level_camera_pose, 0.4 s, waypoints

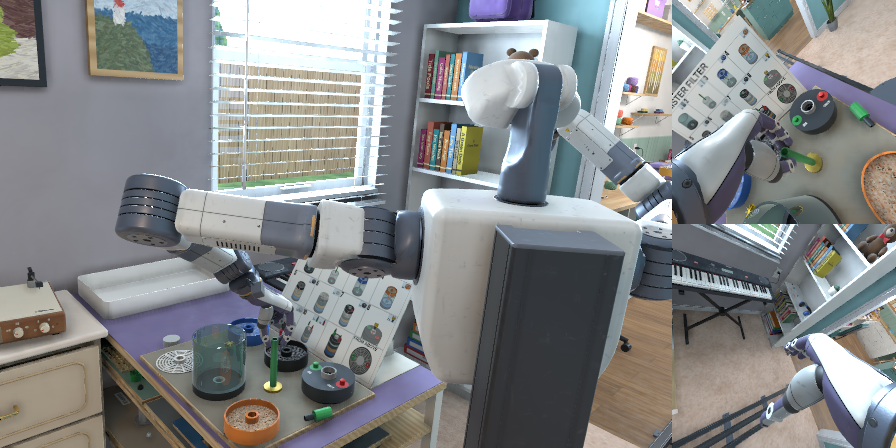R 495 220 1347, 0 100 0, 4 0 100, 96, tips 15 -12 123, 21 106 124, 4 106 125, -13 107 122, -28 104 102. L -101 575 1101, 0 100 0, -85 0 -53, 19, tips 15 -30 124, 24 -63 126, 6 -64 125, -10 -41 66, -21 -39 60. Camera 710, 2 26 97, 100 -7 0
R624555587500600500504500600096t500500500i500500500m500500500r500500500l500500500 L475644525500600500415500447019t500500500i500500500m500500500r500500500l500500500

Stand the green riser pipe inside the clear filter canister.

L475644525500600500415500447000t500495500i500511500m500508500r500500499l501500500
